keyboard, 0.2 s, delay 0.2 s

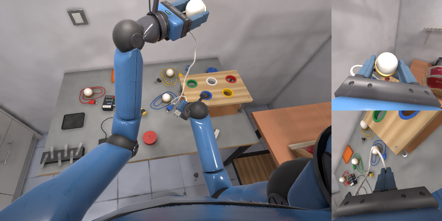R 85 687 461, -15 80 58, 83 42 -36, 4. L 84 234 498, 76 4 65, 64 13 -76, 61. Base. Head -11 56. Camera 1731, 0 83 55, 100 0 0

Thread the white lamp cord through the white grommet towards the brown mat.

R> a7 r22 w20 i6 q6 l9 x3 L> a6 r58 w7 i2 l1 x10
